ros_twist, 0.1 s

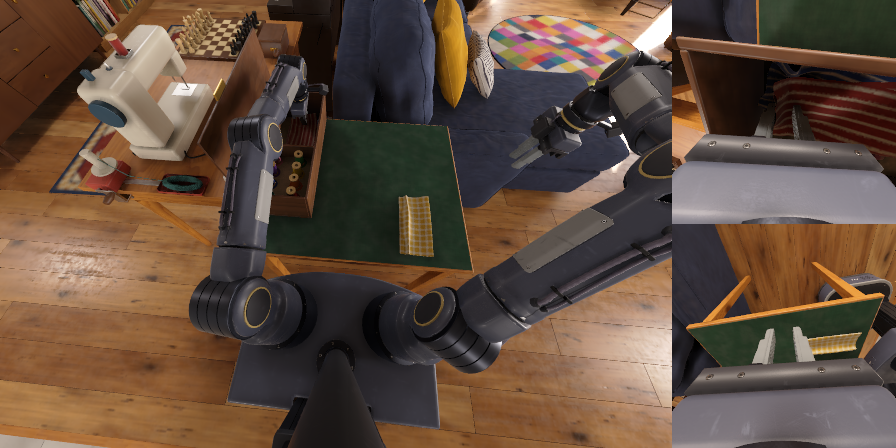R 504 -442 182, 2 20 -98, -100 7 0, 26. L 764 202 50, 29 0 -96, -96 -2 -29, 24. Base. Head 6 64. Camera 35 5 655, 43 4 -90, 10 -99 0

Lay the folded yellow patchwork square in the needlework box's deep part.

right_twist: {linear: {x: 0.000, y: 0.000, z: 0.000}, angular: {x: 0.00, y: 0.00, z: 0.00}}
right_gripper: {position: 0.026}
left_twist: {linear: {x: 0.000, y: 0.000, z: 0.000}, angular: {x: 0.00, y: 0.00, z: 0.00}}
left_gripper: {position: 0.024}
cmd_vel: {linear: {x: 0.000, y: 0.000}, angular: {z: 0.00}}
head: {pan: 0.00, tilt: 0.00}
